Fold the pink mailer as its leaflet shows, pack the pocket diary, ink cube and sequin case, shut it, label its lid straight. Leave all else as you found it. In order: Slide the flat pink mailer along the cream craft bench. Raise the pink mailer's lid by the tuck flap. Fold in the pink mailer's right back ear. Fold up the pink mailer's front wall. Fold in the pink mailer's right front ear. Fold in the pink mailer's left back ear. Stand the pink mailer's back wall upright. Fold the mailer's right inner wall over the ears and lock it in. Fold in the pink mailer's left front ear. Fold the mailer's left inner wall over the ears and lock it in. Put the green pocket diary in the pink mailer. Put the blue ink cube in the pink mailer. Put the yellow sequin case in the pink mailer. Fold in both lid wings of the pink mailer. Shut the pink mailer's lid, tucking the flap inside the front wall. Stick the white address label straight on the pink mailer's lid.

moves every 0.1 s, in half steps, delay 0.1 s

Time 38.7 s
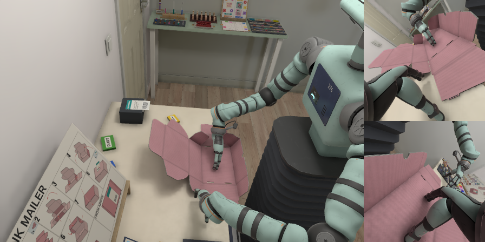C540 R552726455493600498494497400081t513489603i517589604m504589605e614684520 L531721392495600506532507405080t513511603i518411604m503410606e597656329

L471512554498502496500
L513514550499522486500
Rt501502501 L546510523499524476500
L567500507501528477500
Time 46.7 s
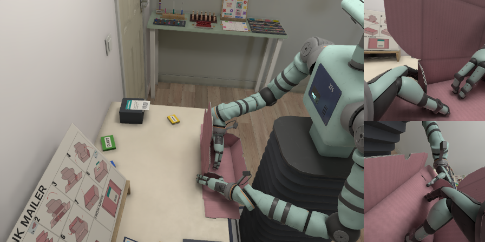C540 R553726456492600498494498400081t512490602i517589604m503591605e614684520 L544726428486564576598519502080t526508604i519412605m503415605e632687357

Rt504504501m499499501 Lt486491502i499508502m500503500
Rm500499501 Lt488484503i499512503m500506500
Lt488479503i499516503m500507500
Lt488481503
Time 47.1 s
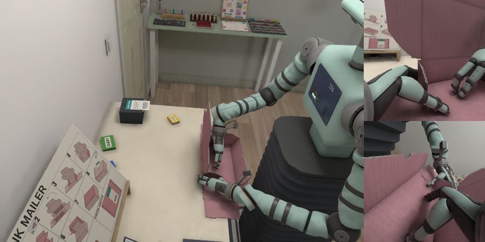C540 R553726456492600498494498400081t512490602i517589604m503590605e614684520 L544726428486564576598519502078t526506604i518412605m503419605e633688357

Lt487486503i500511503m500500501
Lt487494502i500505502m500497501
Rm500499500 Lt486497501i500504501m500496500
Lt486500500i500507502
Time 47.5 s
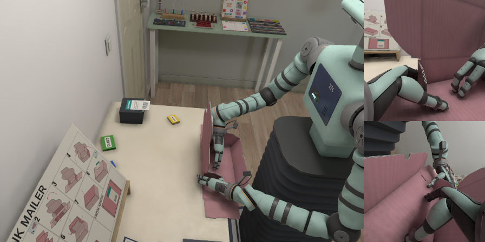C540 R553726456492600498494498400081t513490602i517589604m503590605e614684520 L544726428486564576598519502074t527502605i518410604m503420606e633687357

Lm500498499
hold
Rt504505501 Lt486499501i499505502m500498500
Rm500498501 Lt486500500
Lt486501500i499503501
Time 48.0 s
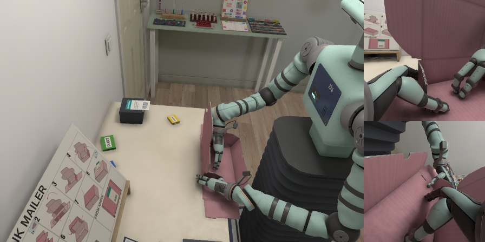C540 R552726456492600499494498400081t513490602i517589604m503590605e614684520 L543726428485564576598520503077t527504605i518412604m503417605e633688357

hold
Rm500498502 Lt486502500i500503501m500499500
hold
hold
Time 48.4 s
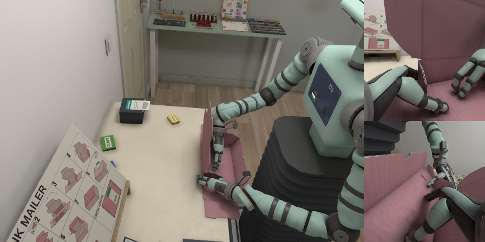C540 R552726456492600498494498400081t513490602i517589604m504590605e614684520 L543726428486564576598519502078t527504604i518411604m503416605e632688357

hold
Lt485503500
hold
Rt503505501m499497501
Lt486501500i500504501m500501500
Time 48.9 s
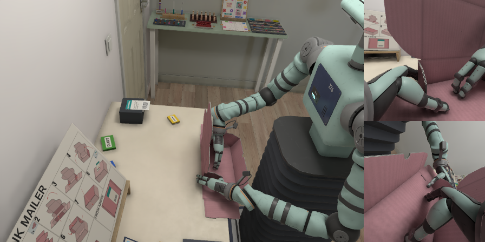C540 R552726456492600498494498400081t513490602i517589604m504590605e614684520 L543726428486564576598519502078t527504605i518411604m503416605e632688357

Lt486497501i500507502m500502500
Lt486495501i500508502
Lt486497501i500507502
Rt503505501 Lt486499501i500505502
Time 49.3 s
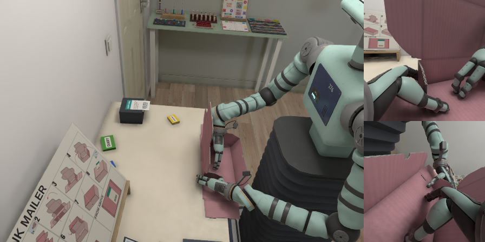C540 R552726456492600498494498400081t513490602i517589604m503590605e614684520 L543726428486564576598519502077t527504604i518412605m503417605e632688357

Lt486500501i500504501m500499500
hold
Lt485502500i500503501
Lm500499500
Lt485500501i500505502
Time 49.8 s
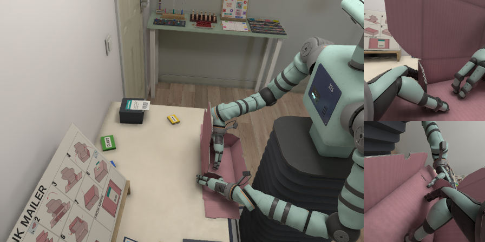C540 R553726456492600498494498400081t513490602i517589604m503590605e614684520 L543726428485563576598519503077t528504605i518411604m503417605e633688357

R502498501m500497501 Lt486498501i500507502m500501500
R500470500 Lt486495502i500509503m500502500
R499438502t501502501 Lt486491502i500512503m500504500
R499416502t498498501m500501499 Lt486494501i500509502m500502500
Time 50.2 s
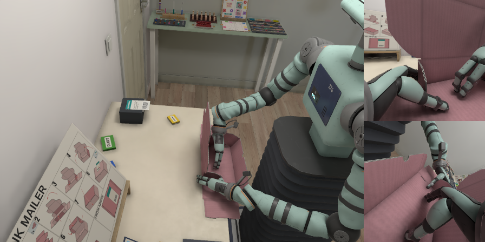C540 R553724456493600499494498400081t515494603i517589604m503588606e613683521 L544726428486564576598519503076t528503605i518411604m503417605e633688357

R499412510t497496500m500502499e476482522 Lt486496501i500507502m500499500
R502418520 Lt485499501i500503501
R506440546499498502500t499498499 Lt485500501i500501501
R510470581497496503500 Lt485501501m500498500
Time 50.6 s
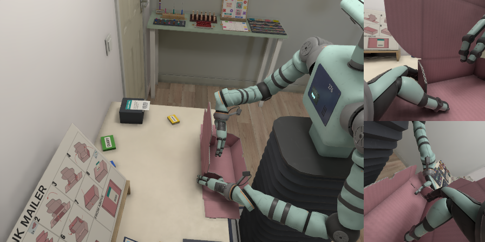C540 R553706458493600499493498400081t513491604i517589604m503589605e609679527 L543727428487564576598519502075t528504605i518414605m503418605e632688357

R512494604496496505500t500499500e549484567 Lt485501500i500503501
R513502610498496506500e556486560 Lt485500501i500506502m500499500
R514502608498496506500e556482557 Lt486495502i500508502m500502500
R515504609498496506500e557480553 Lt485496502i500507502m500501500
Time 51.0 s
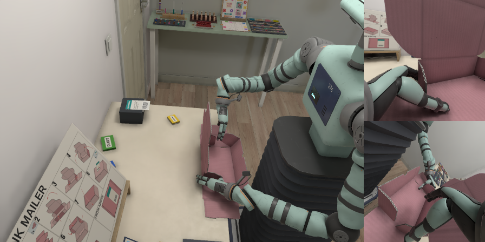C540 R555702478489599496496496400081t513489603i517589604m503589605e617675540 L543727428486564576598519502078t528505604i518411604m503416605e632687357

R526514603500496513500e577490539 Lt485495501m500502500
R542532593501498527500
R554546585502498538500 Lt485496501
R561552577501498543500 Lt485497501i500505501m500499500
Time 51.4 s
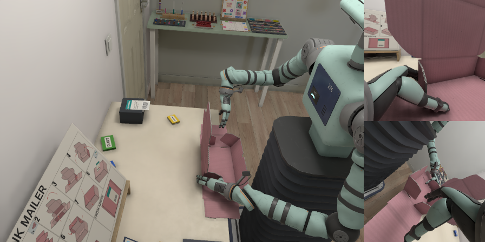C540 R561706500477597494500494400081t513489603i517589604m503589605e636674549 L543727428486564576598519502077t528505604i517412605m503418605e632688357

R569556568497498541500e639516446 Lt485499501i500503501
R575564557492496540500 Lt485500501m500498500
R561570546489494538500 Li500502501
R534576534489494532500 Lt485501500
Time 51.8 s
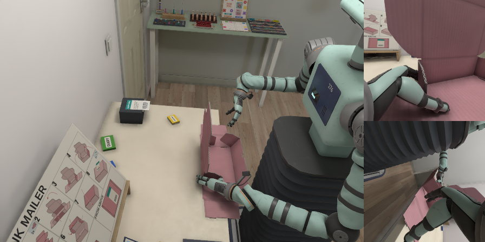C540 R575718515448585490505491400081t513489603i517589604m503589605e665676539 L543727428486564576598519502077t528505604i517412605m503417605e632687357

R499576520495494525500 Li501505502
R462570508499498517500 Lt485496501i501508502m500501500
R449548502499500510500 Lt486495502m500502500
R454514498499502504500 Lt485496502i500506502m500501500
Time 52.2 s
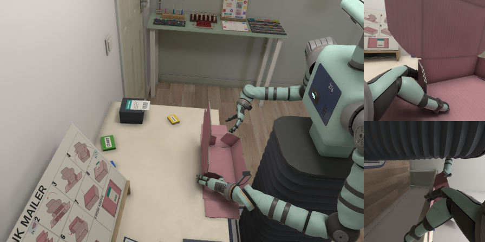C540 R575734520432572483510487401081t513489603i517589604m503589605e665681530 L543727428486564576598519502078t528505604i517412605m503416605e632687357

R471476497496506499500 Lt485498501i500504501
R488442495491508495500 Lt485499501i500503501m500499500
R496428489481514489500e519490511 Lt485501500
R500434482467524480500m499500500e522492502 Lt485502500
